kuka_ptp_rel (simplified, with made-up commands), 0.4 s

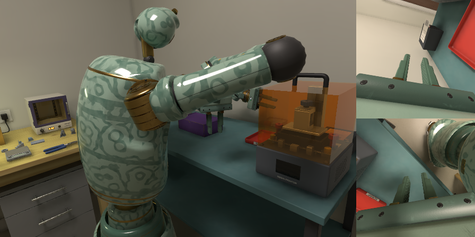R joints 124 24 -94 133 -104 97 -13, 339 -62 162, 0 0 -100, -100 -1 0, 26. L joints 94 50 -93 79 -9 27 -16, 714 186 166, 59 -79 -18, -9 15 -98, 26. Torso joints 196. Base. Camera 106 -792 435, 13 95 -28, 98 -16 -7

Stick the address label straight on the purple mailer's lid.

R: PTP_REL {A1 -0.01, A2 -0.10, A3 -0.03, A4 -0.12, A5 0.00, A6 0.01, A7 -0.03}
L: PTP_REL {A1 -0.06, A2 -0.03, A3 0.04, A4 -0.14, A5 0.00, A6 0.14, A7 -0.08}
SET_base({forward 19.2, left -47.9, turn_left -7.22})
